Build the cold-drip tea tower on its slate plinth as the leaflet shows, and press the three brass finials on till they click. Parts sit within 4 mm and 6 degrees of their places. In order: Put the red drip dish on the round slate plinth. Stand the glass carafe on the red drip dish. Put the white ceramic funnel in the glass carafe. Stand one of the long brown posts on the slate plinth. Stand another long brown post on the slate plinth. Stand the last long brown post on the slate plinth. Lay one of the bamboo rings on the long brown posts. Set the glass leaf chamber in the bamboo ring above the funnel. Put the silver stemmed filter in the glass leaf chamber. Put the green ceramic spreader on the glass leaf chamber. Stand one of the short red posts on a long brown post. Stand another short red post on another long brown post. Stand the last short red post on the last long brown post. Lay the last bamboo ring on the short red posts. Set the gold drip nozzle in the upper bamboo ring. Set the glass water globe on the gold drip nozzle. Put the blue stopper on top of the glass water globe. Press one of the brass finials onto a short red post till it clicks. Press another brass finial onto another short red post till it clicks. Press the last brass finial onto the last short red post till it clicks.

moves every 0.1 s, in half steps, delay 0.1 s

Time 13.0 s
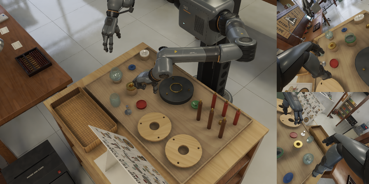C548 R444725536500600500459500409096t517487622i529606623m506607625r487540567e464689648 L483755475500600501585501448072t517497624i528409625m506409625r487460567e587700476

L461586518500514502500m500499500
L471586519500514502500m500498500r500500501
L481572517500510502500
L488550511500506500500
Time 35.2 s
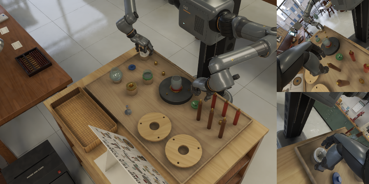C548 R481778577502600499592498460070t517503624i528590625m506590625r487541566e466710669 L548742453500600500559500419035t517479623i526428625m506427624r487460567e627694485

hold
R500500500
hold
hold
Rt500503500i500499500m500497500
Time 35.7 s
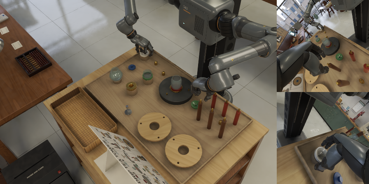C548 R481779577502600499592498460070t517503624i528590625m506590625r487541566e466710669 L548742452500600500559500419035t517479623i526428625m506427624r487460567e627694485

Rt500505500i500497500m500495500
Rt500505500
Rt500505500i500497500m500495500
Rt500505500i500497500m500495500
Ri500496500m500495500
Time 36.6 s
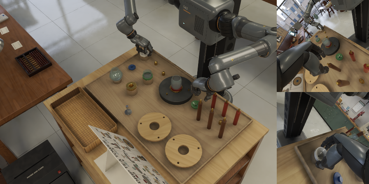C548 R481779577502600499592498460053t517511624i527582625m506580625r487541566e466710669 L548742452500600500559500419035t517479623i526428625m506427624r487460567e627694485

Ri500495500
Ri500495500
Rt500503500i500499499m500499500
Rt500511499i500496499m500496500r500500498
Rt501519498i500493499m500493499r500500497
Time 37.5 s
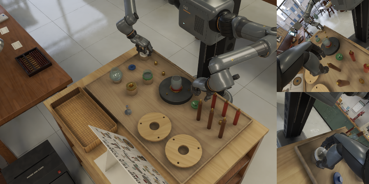C548 R481778577502600499592498460049t516513623i526579625m506580624r487541563e466710669 L548742452500600500559500419035t517479623i526428625m506427624r487460567e627694485

R502460500r500500497
R502462500
R506468490
R511476477t502519497r500501498
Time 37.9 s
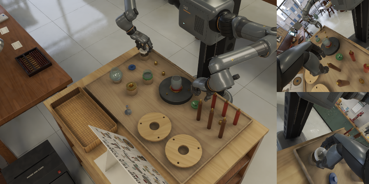C548 R481770576502600499592498460049t517513624i526578625m506579624r487541559e467707669 L548742453500600500559500419035t517479623i526428625m506427624r487460567e627694485

R522476459
R533470440e478498449
R541466426500502500500r500501498
R544464420500504500500
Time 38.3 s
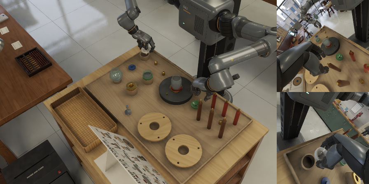C548 R486764566502600499592498460049t517513623i526578625m506579624r487542558e462708659 L548742453500600500559500419035t517479623i526428625m506427624r487460567e627694485

R546462418498508500500
R546462418498510500500
R546464420498510500500e488490424
R546464418498512500500e494484422
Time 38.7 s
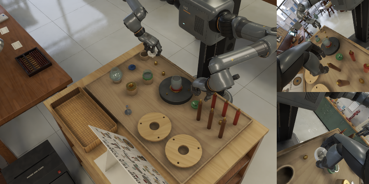C548 R496756548502600499589498455049t517513623i526578625m506579624r486542556e458707642 L548742453500600500559500419035t517479623i526428625m506427624r487460567e627694485

R546464418498512500500e500482418
R546464418500510500500e504482422
R546464418498512500500e510480419
R548468418498512500500e516480419
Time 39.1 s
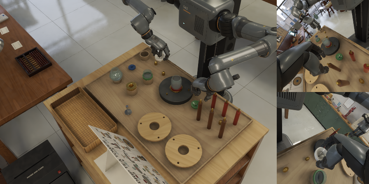C548 R505749533501600500586499449049t517513623i526578625m506579624r486542556e459704628 L548742452500600500559500419035t517479623i526428625m506427624r487460567e627694485

R548478418498510500500e520486421
R550490416498510500500e526488419
R548508420498512500500e529492425
R545520428498510500500e529500433
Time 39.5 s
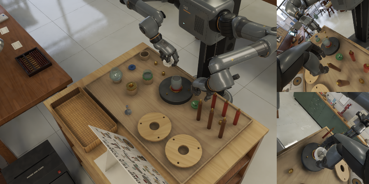C548 R516744515501600499581499442049t517513623i526578625m506579624r486542556e463701610 L548742452500600500559500419035t517479623i526428625m506427624r487460567e627694485

R532526446498506500500e524506449
R518524467
R507514486
hold
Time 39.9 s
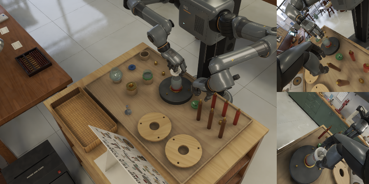C548 R524750502501600499579499438049t517513623i526578625m506579624r486542556e469701598 L548742452500600500559500419035t517479623i526428625m506427624r487460567e627694486

hold
hold
hold
R500508500 L500518500
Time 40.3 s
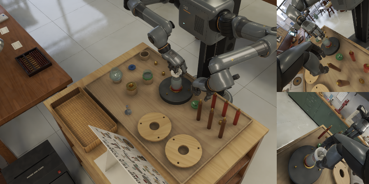C548 R524750502501600499578498438049t517513623i526578625m506579624r486542556e469702598 L548742452500600500559500419035t517479623i526428625m506427624r487460567e627694485

R500514500 L500538500500498500500
R500516500 L500544500
R500516500 L500540500
R500524502 L500538500
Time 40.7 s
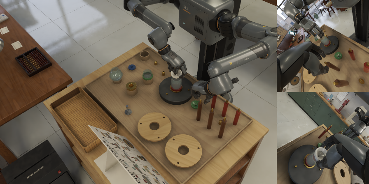C548 R524752502501600499578498438049t517513623i526578625m506579624r486542556e468703598 L548748452500600500560500420035t517479623i526428625m506427624r487460567e627694485

R500530502 L500536502
R500528500 L500534502
R502520500 L498530500
R500512500 L500518500
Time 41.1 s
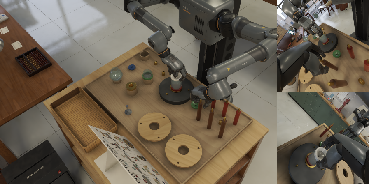C548 R524758502501600499579498438049t517513623i526578625m506579624r486542556e468706598 L548757453500600500560500420035t517479623i526428625m506427624r487460567e626696485

hold
hold
hold
hold
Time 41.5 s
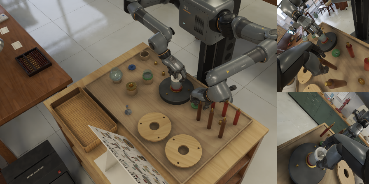C548 R524759502501600499579498438049t517513623i526578625m506579624r486542556e468706598 L548758453500600500560500420035t517479623i526428625m506427624r487460567e626696485

Rt501510499i500495499m500495499 Lt500496500i500505500m500504500
Rt499500500i500499500m500499500
Rt500499500i500501500m500501500 Lt500496500i500505500m500504500
Rt500499500i500502500m500502500 Lt500496500i500505500m500504500
Rt500499500i500502500m500502500 Li500505500m500504500
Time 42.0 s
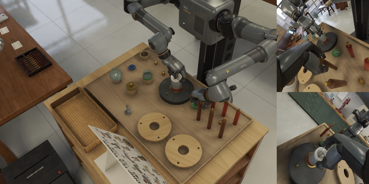C548 R524759502501600499579498438053t516511623i527580625m506581624r486542556e468706598 L548758453500600500560500420025t517475623i525434625m506432624r487460567e626696485

Rt500498500i500503500m500503500 Lt500497500i500505500m500504500
Rt500492500i501509500m500508500r500499504 Lt500497500i500505500m500504500
Ri501509500m500508500r500498506 Lt500496500i500505500m500504500
Rr500497507 Lt500496500i500505500m500504500
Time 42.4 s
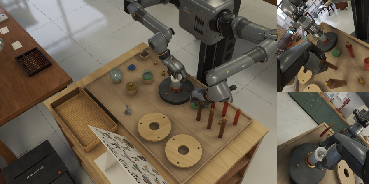C548 R524759502501600499579498438063t516507624i527586625m506586624r487542558e468706598 L548758453500600500560500420018t517472623i525439625m506436624r487460567e626696485

Rr500499506 Lt500501500i500501500m500504500
Rr500500504 Lm500504500
Rr500501503 Lm500505500
Lm500505500
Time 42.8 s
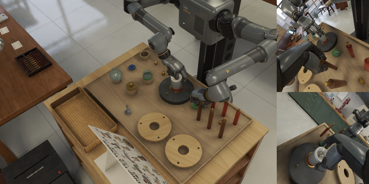C548 R524759502501600499578498438070t516503623i528590625m506590624r487540565e468706598 L548758453500600500560500420016t517473624i525440625m506441625r487460567e626696485

Rr500500501 Lt501489497i500506498m500503498r500500499
Lt501481495i499510497m500505497r500500497
Lt501479494i499510497m500505496
R500490500 Lt502482495m500507497r500500497
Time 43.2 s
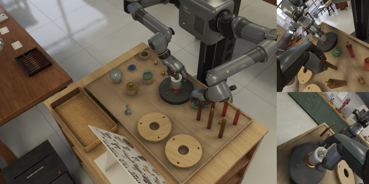C548 R524759502501600499579498438071t516503623i528590625m506590624r487540566e468706598 L548758453500600500560500420012t516470623i525441625m506442624r487460565e626696485

R500474500e502482502 Li499510496m500508496r500500497
R494464506 L500490500r500500497
R485466513 L500472500r500500497
R467464526 L498464504
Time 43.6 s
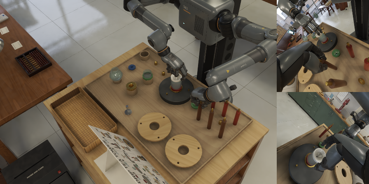C548 R522753503501600498579498438071t516503623i528590625m506590624r487540567e468703599 L548756452500600500560500420011t516470623i525441625m506442624r487460561e626696485

R446458541 L496470510r500500497
R432456551500504500500 L493476528500502500500
R424458556502508500500e477482571 L486474551500506500500
R419464558502512500500e480484577 L485472575500510500500r500499498
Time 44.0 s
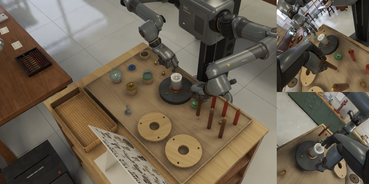C548 R511745511501600498577498436071t516503623i528590625m506590624r487540567e464702608 L547751457500600500559500419011t516470623i525441625m506442624r487460559e628695486

R417472558502514500500e484490577 L488470591500510500500
R413482560502516500500e488494577 L493470600502510500500
R413490560502514502500e492498576 L497472602502512500500t503482494i499511496r500498499
R413492560502514502500e495500572 L499476600500512500500t504479493i499512496m500509496
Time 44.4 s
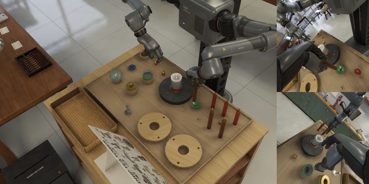C548 R490740526501600499569499428071t516503623i528590625m506590624r487540567e459699630 L544744479500600500552500414011t516470623i525441625m506442624r487458557e634693490

R413492560502514500500e499502570 L499480602500512500500t503481494i499511496m500508496
R415490558502514500500e503500562 L491484601502510500500t503479493i499512495m500509495
R417484558502512502500e507496558 L481488601502510500500t504477492i499514495m500510495
R428484549502510502500e508494546 L464496594502512500500t504476491m500511495
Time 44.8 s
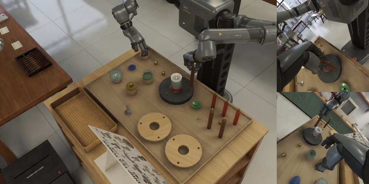C548 R474738537500600500562499422071t516503623i528590625m506590624r487540567e459699641 L543740498500600500545500411011t516469623i525441625m506442624r486457556e636692492

R446486539 L444504583502512500500t504478492i499513495m500510495
R467490522 L427512563502510500500t504476491i499514494
R486494507 L420518546502508502500m500511494
R496498500 L429520529
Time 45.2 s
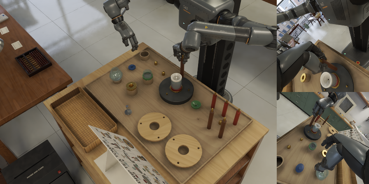C548 R463735544500600500560500420071t516503623i528590625m506590624r487540567e461699648 L530741515501600501538500407011t517469623i525441625m506442624r486457556e625692485

L451518516
L472512507
L488506501t503479493i499513495m500509495
Lt503484495i499511496m500507496
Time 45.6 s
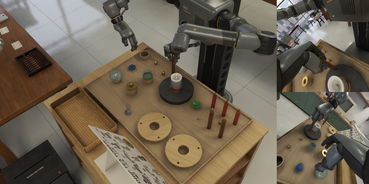C548 R463735544500600500560500420071t516503623i528590625m506590624r487540567e461699648 L520745518500600501537501407011t517469623i525441625m506442624r486457556e613693480

Lm500507497
hold
hold
hold
hold
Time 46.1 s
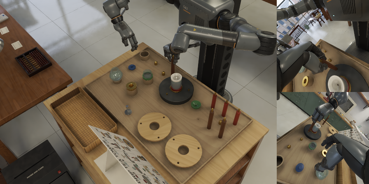C548 R463735544500600500560500420071t516503623i528590625m506590624r487540567e461699648 L520745518500600501537501407011t517469623i525441625m506442624r486457556e613694480

L504504502
L506508504
hold
hold
hold
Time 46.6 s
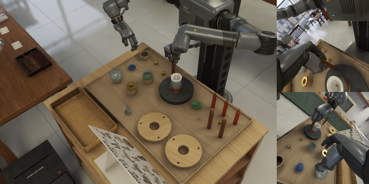C548 R463735544500600500560500420071t516503623i528590625m506590624r487540567e461699648 L521746518500600501537501407011t517469623i525441625m506442624r486457556e613694480

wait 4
L500504500
L500510500
L500514500
L500514500
L500514502
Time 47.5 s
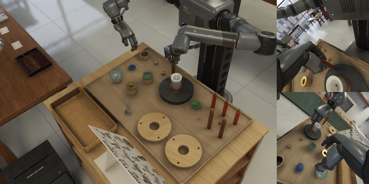C548 R463735544500600500560500420071t516503623i528590625m506590624r487540567e461699648 L521748518500600501537501407011t517469623i525441625m506442624r486457556e613694480

L500514502e496496500
hold
L500502500498500500500
hold
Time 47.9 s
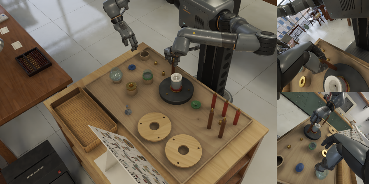C548 R463735544500600500560500420071t516503623i528590625m506590624r487540567e461698648 L521750519500600501537501407011t517469623i525441625m506442624r486457556e613694480

Lt502482495i499512496
Lt502480493i499513495m500509496
Lt502482495i499512496m500508497
Lt503480493i499513495m500509496
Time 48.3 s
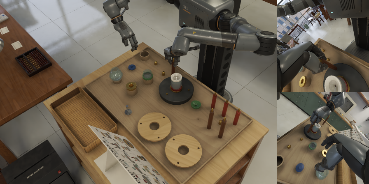C548 R463735544500600500560500420071t516503623i528590625m506590624r487540567e461699648 L521750519500600500537500407011t517469623i525441625m506442624r486457556e613694480

Lt503477492i499514495m500510495
Lt502482494i499511496m500508496
Lt501494499i500504499m500503499
Lt500501500i500499500m500499500
Lt500501500i500498500m500498500
Lt500502500i500498500m500498500
Lt500502500i500498500m500497500
Lt500505500i501493500m500492500r500501502
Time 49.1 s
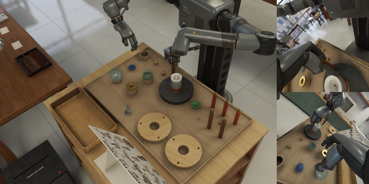C548 R463735544500600500560500420071t516503623i528590625m506590624r487540567e461699648 L521751518500600500537500407016t516472623i525439625m506440624r486457556e613694480

Lt500509500i501488500m500488500r500501505
Lt500507500i501490500r500501505
Lt500503500r500501505
Lr500501505
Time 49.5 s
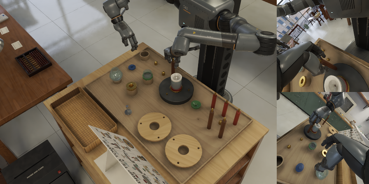C548 R463735544500600500560500420071t516503623i528590625m506590624r487540567e461699648 L521751518500600500537500407035t516480623i526428625m506428624r487458561e613694480

Lr500501505
L500494500
L500474500
L500452500
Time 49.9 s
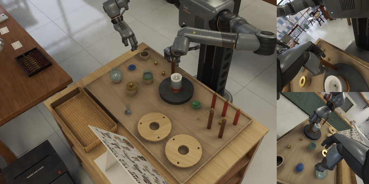C548 R463735544500600500560500420071t516503623i528590625m506590624r487540567e461699648 L521748518500600500537500407035t516479623i526427625m506428624r487459566e613693480

L500438500
L502436498
L507444484
L516454465
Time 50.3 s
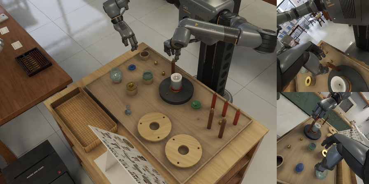C548 R463735544500600500560500420071t516503623i528590625m506590624r487540567e461699648 L521737518500600500537500407035t516479623i526427625m506428624r487459566e613692481

L527464439500492500500
L538474416500484498500
L546482404500480498500
L548490404500480500500
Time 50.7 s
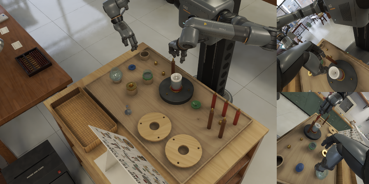C548 R463735544500600500560500420071t516503623i528590625m506590624r487540567e461699648 L528729503500600501544500410035t516479623i526427625m506428624r487459566e620691483

L548504406500482500500
L550514406500482498500
L550520406500480498500
L548522406498480498500
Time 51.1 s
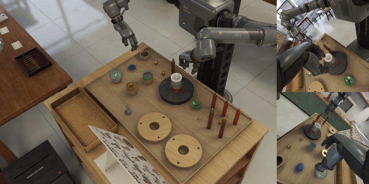C548 R463735544500600500560500420071t516503623i528590625m506590624r487540567e461699648 L540731480500600501558501419035t516479623i526427625m506428624r487459566e632692489

L546522406498480500500
L546522404500480500500
L545522402500480500500
L544522404498482498500
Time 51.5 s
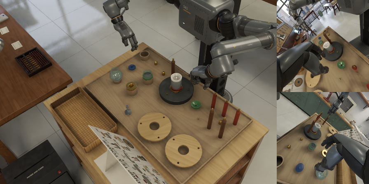C548 R463735544500600500560500420071t516503623i528590625m506590624r487540567e461699648 L550736459500600501570501428035t516479623i526427625m506428624r487459566e634692491

L542522410498482498500
L538520418500484500500
L529518439500488500500
L518514459
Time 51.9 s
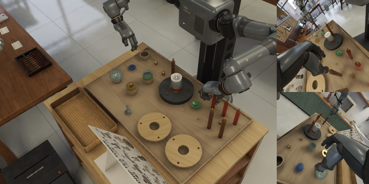C548 R463735544500600500560500420071t516503623i528590625m506590624r487540567e461699648 L558741442500600501578501437035t516479623i526427625m506428624r487459566e632693489

L507508482
L502502496498498500500
hold
hold
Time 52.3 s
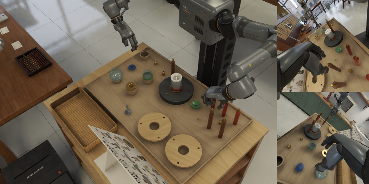C548 R463735544500600500560500420071t516503623i528590625m506590624r487540567e461699648 L559742439500600501579500438035t516479623i526427625m506428624r487459566e631694488

hold
hold
L498518500
L498538500
L498544500
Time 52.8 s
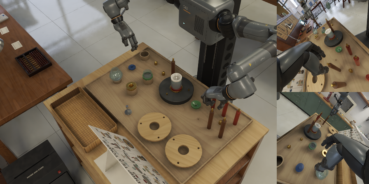C548 R463735544500600500560500420071t516503623i528590625m506590624r487540567e461699648 L559744439500600500579500438035t516479623i526427625m506428624r487459566e631694488

L500540500500502500500
L500538502
L500536502
L500534500
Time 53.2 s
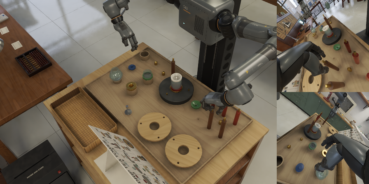C548 R463735544500600500560500420071t516503623i528590625m506590624r487540567e461699648 L559753439500600500578500437035t516479623i526427625m506428624r487459566e631695487

L500530500
L500518500
hold
hold
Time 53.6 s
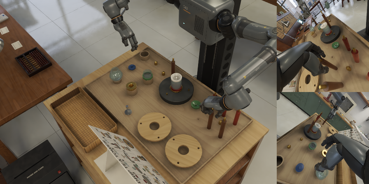C548 R463735544500600500560500420071t516503623i528590625m506590624r487540567e461699648 L559758439500600500578500437035t516479623i526427625m506428624r487459566e630696487

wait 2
Lt500497500i500504500m500502500
Lt500495500i499506500m500505500
Li499506500
Lt500496500i499506499m500505500
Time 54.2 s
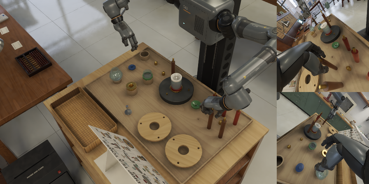C548 R463735544500600500560500420071t516503623i528590625m506590624r487540567e461699648 L559758439500600500578500437028t516476623i525432625m506431624r487459566e630696487

Lt500496500i499506499m500505500
Lt500496500i499506500m500505500
Lt500496500m500505500
Lt500496500i500504500m500505500
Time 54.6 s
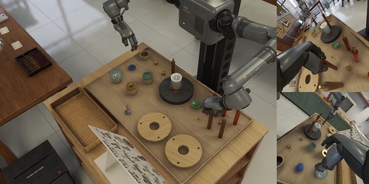C548 R463735544500600500560500420071t516503623i528590625m506590624r487540567e461699648 L559758439500600500578500437018t516472624i525438625m506437624r487459566e630696487

Lt501500500i500501500m500505500
Lm500505500
Lt501498500i500502500m500500499
Lt501487497i499506498m500503498r500500499
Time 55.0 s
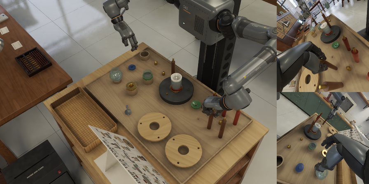C548 R463735544500600500560500420071t516503623i528590625m506590624r487540567e461699648 L559758439500600500578500437015t517472624i525439625m506441625r487459566e630696487

Lt501479494i499510497m500506497r500500497
Lm500507497
L500498500i499511496m500508497r500500497
L500482500t502482494r500500497
